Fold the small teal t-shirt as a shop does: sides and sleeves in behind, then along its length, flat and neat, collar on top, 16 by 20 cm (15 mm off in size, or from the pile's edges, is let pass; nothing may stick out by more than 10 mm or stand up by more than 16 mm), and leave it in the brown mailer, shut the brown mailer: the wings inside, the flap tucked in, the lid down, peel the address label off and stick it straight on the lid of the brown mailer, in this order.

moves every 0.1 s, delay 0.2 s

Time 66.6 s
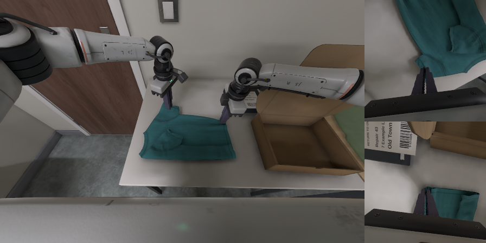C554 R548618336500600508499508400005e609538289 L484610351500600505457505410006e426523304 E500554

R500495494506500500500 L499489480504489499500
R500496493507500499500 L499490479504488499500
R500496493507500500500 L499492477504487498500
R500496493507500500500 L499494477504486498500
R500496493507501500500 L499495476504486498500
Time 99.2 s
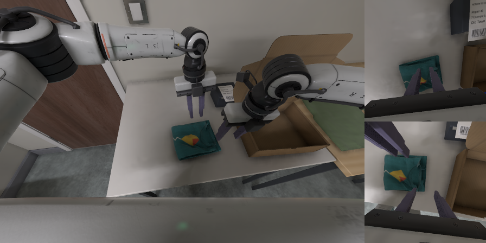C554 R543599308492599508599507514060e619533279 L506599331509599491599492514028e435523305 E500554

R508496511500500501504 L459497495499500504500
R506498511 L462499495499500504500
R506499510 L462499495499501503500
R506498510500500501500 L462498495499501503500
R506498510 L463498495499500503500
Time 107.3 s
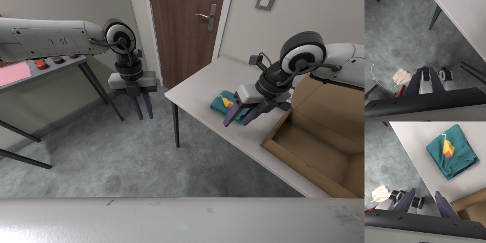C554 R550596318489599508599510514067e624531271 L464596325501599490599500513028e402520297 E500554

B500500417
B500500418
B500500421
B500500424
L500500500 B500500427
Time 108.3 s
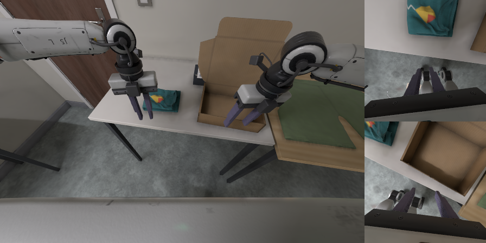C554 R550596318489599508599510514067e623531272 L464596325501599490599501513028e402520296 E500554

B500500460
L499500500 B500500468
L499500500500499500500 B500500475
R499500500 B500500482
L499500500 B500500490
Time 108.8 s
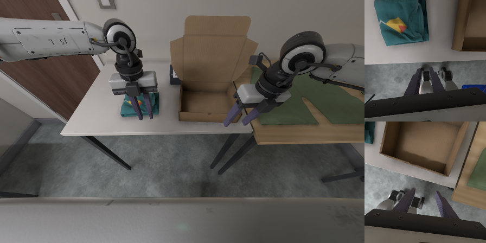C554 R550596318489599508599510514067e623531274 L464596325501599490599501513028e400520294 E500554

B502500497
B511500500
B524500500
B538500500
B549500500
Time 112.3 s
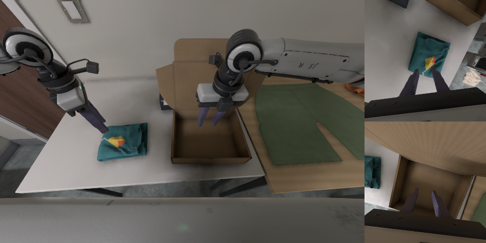C554 R520596318491599505599509514045e598530296 L425596314507600494551491414042e370527262 E500554

R472500500500500500500 L491501497502518498500
R472500500 L492502498502518498500
R472500499499500500500 L493503498502518499500
R472500500 L494504498502518499500
R472500500 L495504499502518498500
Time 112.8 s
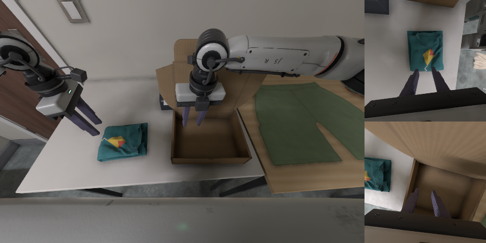C554 R505596317491600504599508514042e584529302 L420597312508600496519494402042e367529256 E500554

R472500500500499500500 L496505499502517498500
R473500500 L497505499502517499500
R473500500499500500500 L498506499502518499500
R473500500 L499506500503518499500
R474500500 L499507500503518499500
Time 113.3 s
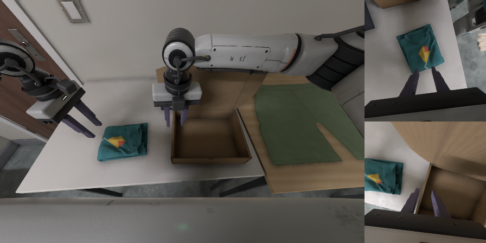C554 R490596317492600502599508514042e568529306 L418600312509600497486498401042e366530254 E500554

R475500500500500500500 L500507500502518499500
R475500500 L500507500502517499500
R476502500 L500507500503517499500
R477505500499500500500 L500507500503518498500
R479508500 L500507500502518499500
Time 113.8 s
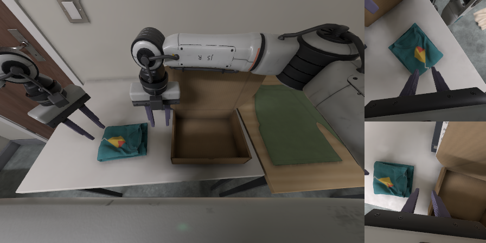C554 R476596317493600501599507514042e554530306 L417604312510599498454503411042e366532252 E500554

R480509500 L500507500502517499500
R481510500 L501506500503518499500
R481512500 L500506500503518499500
R483513500500500500500 L499506500503517499500
R485513500 L499505500503517499500e500498497
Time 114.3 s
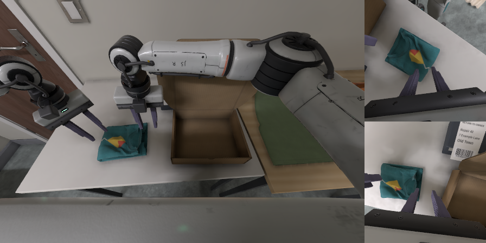C554 R464602317493600500599507514042e543533304 L418608312512599499425509435042e365533252 E500554

R487512500 L500504500503518499500
R489511500 L501504500503518500500
R491510500 L500505500503517500500
R493508500 L500503500503516499500
R496505500 L500502500502510499500
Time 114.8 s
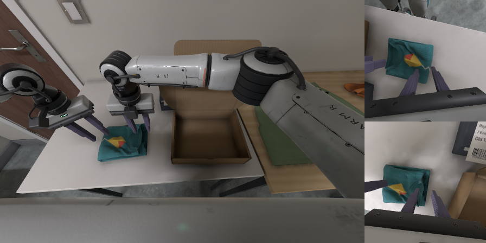C554 R457608317493600499599507514042e535537302 L418611312513599500409512461042e365534251 E500554

L500501500
L500500500
hold
hold
R500509497 L500507499502508500500
R500518494499500499500 L500514498503514500500
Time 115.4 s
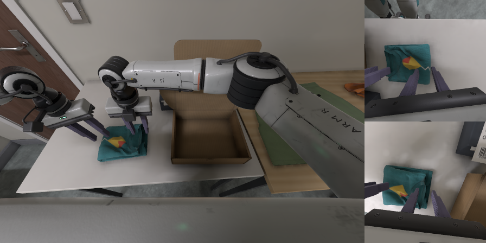C554 R456610317493600500599507514042e534537302 L417611311514599501405514472042e365534250 E500554

R500521495 L500517498502510500500
R500519498 L500515499
R500515500 L500512500
R500512500 L501509500
R500509500 L500507500
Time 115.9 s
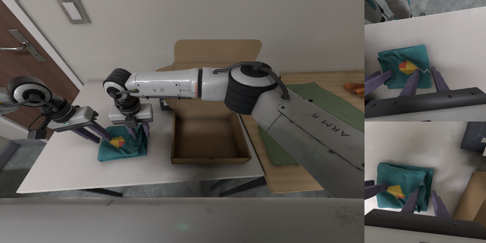C554 R456620315494600499599506514042e533542301 L417619311515599502402515486042e365535250 E500554

R500506500 L500505500
hold
hold
hold
hold
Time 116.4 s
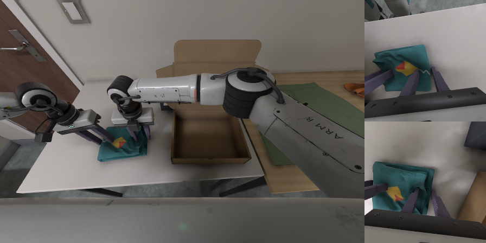C554 R456622315494600499599507514042e533544301 L418621311515599502402515486042e365536250 E500554

R501502500500500502500 L500501500500500498500
R501502500500500504496 L500502500500500496496
R500502500499500503500
hold
hold
hold
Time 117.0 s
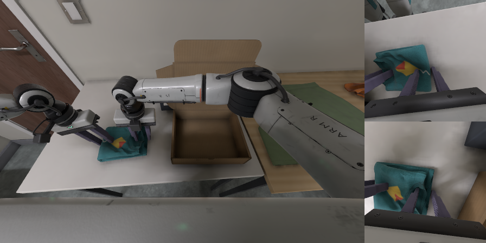C554 R456622315489599498598511514042e536544302 L418621311518598502403518486038e365536249 E500554

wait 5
R500501500500500500493 L500500501500500500495
R499501500500500501500 L501500501500500499500
R498501500500500501490 L502500500501500498490
R497502499500499502500 L502501500501500498500
R497501499500499502493 L503500500500500498493
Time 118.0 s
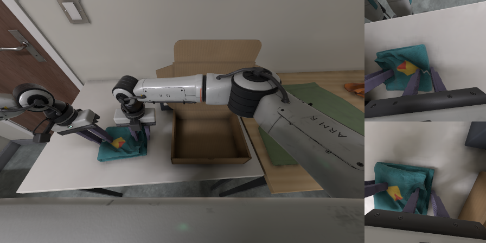C554 R455622315489599498598512514028e536544302 L418621311520598503403520486029e365536249 E500554

R496501499499500502500 L503500501
R497501500499500502495 L503500501500500499495
R497501500500500503500 L503500501
R498501500500500503495 L503500500500500500495
R498501500499500503500 L503500500
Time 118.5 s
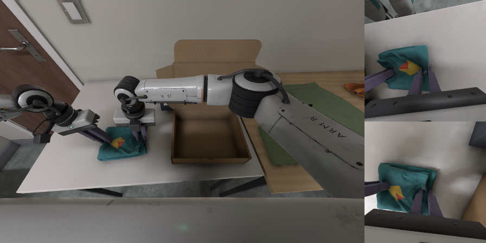C554 R454622315484599498598516514017e538545302 L420621311522598503403522486017e365536249 E500554

R497501500499500503494 L503500501500500500494
R497501499500500503494 L503500501500500500494
R497501500 L502501500
R497501500 L502501500
R497501499 L502501500
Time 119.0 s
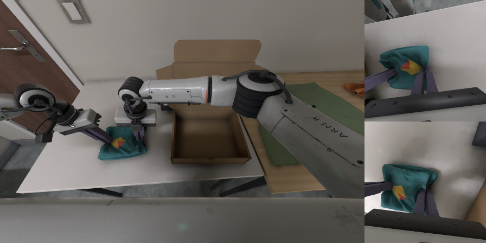C554 R452622315479598498597521514006e539546302 L421621311522598503403522486008e365536250 E500554

R498501499499500500490 L502501500
R498501500
hold
R499501499
hold
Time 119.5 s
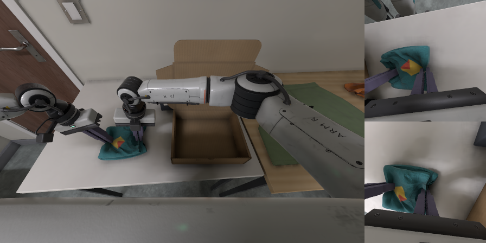C554 R451622315479598497597521514005e538546302 L422620311521598503403522486008e365536250 E500554

hold
R500501500500500500500
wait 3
R499498501 L501498499
R499494501 L501495498
R499491501500500501500 L501492499500500499500
R499489500 L500489500
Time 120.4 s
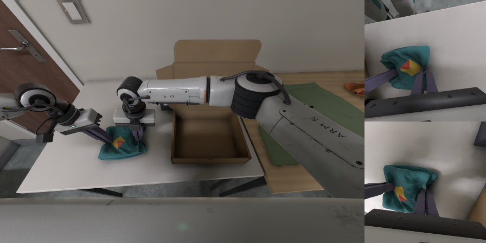C554 R451621315479598497597521514005e538546302 L422619311521598503403522486008e365536249 E500554

R500486500500500501500 L500487500500500499500
R500484500500500501500 L501485500
R499484500 L501484500500501499500
R499485500499500501500 L500484500
R500487500 L500487500500500499500
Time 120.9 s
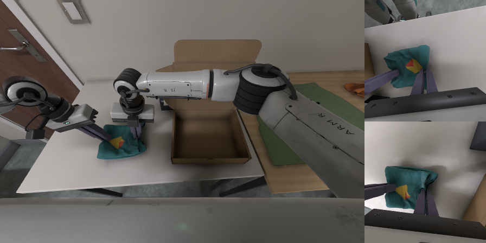C554 R451614315478597497596522514005e540542303 L422613311523597503404523486008e364535248 E500554

R500490501 L500491500
R500495500 L500495500
hold
R500500500
hold
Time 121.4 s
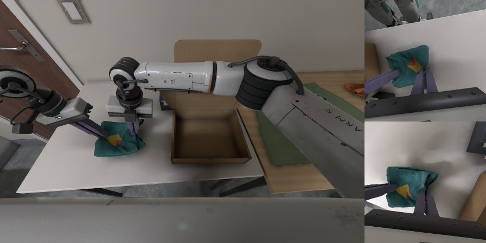C554 R451609315477597496596523514005e540540303 L422608311524597503404524486008e364534247 E500554

hold
R500490500 L500490500
R500480500 L500480500
R502474500 L502474500
R505473500 L505473500
R510475500 L509475501
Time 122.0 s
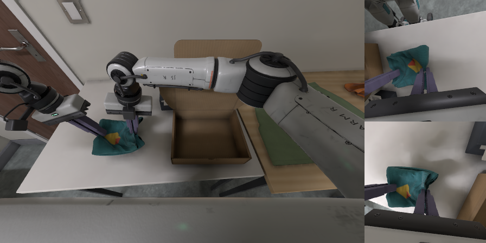C554 R451602315477597497596523514005e541536304 L423600311524597503404524486008e364533246 E500554

R514478501 L514478502
R519485501500501500500e509495503 L519485501500501500500e505490514
R522491501e524495503 L523491501
R527496500 L527496502500501500500e508493521
R530498501500501500500e530500503 L530498501
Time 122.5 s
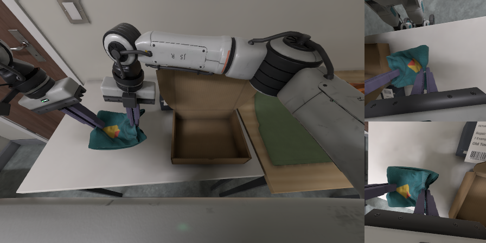C554 R460591315477597497596523513005e549530305 L431589312524597503404524487008e366529252 E500554

R533500501e531504502 L533500502500501500500
R535502500499501500500e535503500 L535501502500502500500
R538500500499502500500 L537500503500502499500
R540500500499502499500 L539500502500502499500
R541500500500502499500 L541500503500502500500
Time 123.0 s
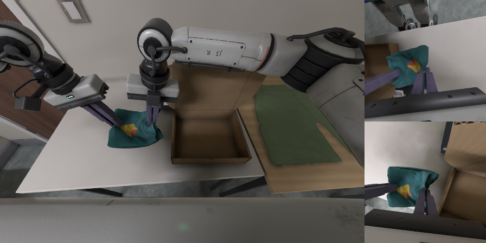C554 R476591316476597498596524511005e568531306 L447590312524597502403524489008e372526266 E500554

R542500500500502500500 L542500503500503500500e524493532
R543500501499503500500 L542500503e528491531
R543500501 L542499503500502499500
R542500500500502499500 L542499503500503499500
R542500500500503499500 L542500503
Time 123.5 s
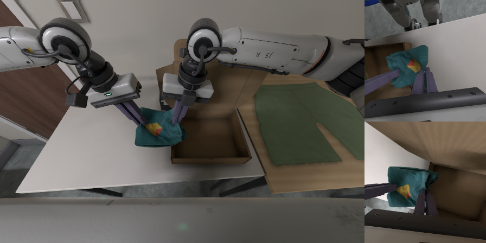C554 R498591316476597498597524506005e590532300 L469590314523597501403523493008e387522284 E500554

R541500500 L542500503501502499500
R540500500500502500500 L540500503501502499500
R538500501500502500500 L538500502500502500500e533495518
R536500501 L536500502500502500500e534495516
R533500500499501500500 L533500502e531498513
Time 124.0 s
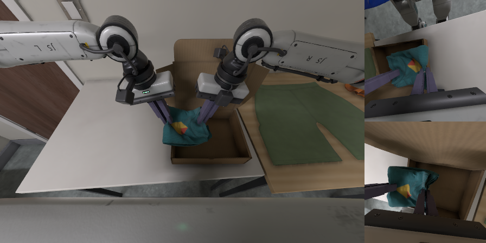C554 R521591316476597500597524502005e609533289 L492590316524597500403524497008e405521297 E500554

R531501500500502500500 L531500502500501499500e527498510
R527503501 L527502502e524499508
R523507501 L523507501e521503507
R513517501499500499500 L513517501
R504525500 L504525501
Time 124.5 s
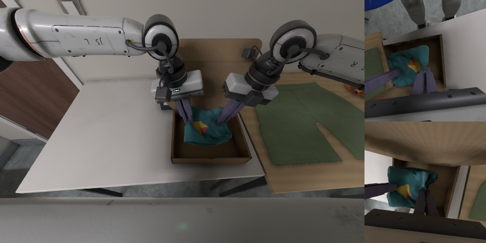C554 R538592317476597500597524501005e619534279 L509590317524597499403524499008e420520302 E500554

R500527500 L500527500
R500525500 L499525499
R500521500 L500520500501501500500
R500515500 L500515500
R500508500 L500508500
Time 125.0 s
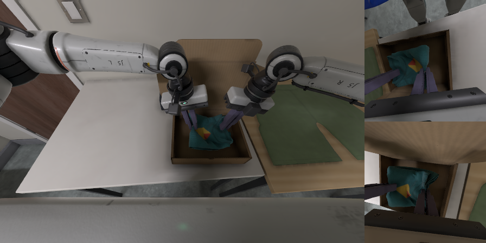C554 R540605317477597499597523500005e620540278 L511603316524597499403524499008e421527304 E500554

hold
hold
hold
hold
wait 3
R500505501 L500506501
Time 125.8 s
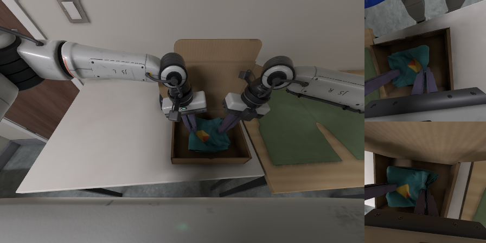C554 R540608317477597500597523500005e620541278 L511606316524597500403524500008e422528304 E500554

R500511501e499501501 L500511501
R500514501 L500513501
R500512501 L500512500
R501511499 L500511500500500501500
R501510499501501499500 L500510500
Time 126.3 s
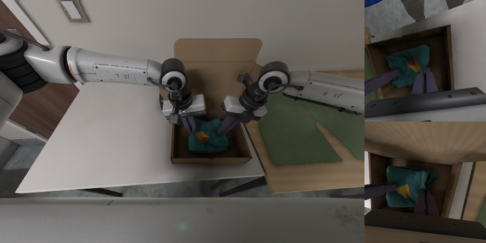C554 R540613317477597499597523501005e620542278 L511612317524597500403524500008e422531304 E500554

R501510500 L500510500
R500509500500500499500 L499509500500500501500
R500508500 L499509500
R500508500500500499500 L500508500500500501500
R501507500500500499500 L500506500
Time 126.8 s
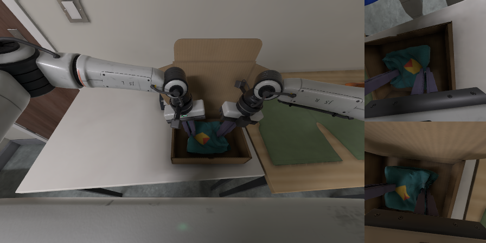C554 R540618317479598500598521500005e619543278 L510617317522598500402522500007e424533304 E500554

R501505500500500499500 L500505500
R500504500500500499500 L499504500500500501500
R500503500500500499510 L500503500500500501507
R500502500500500499507
L500501500
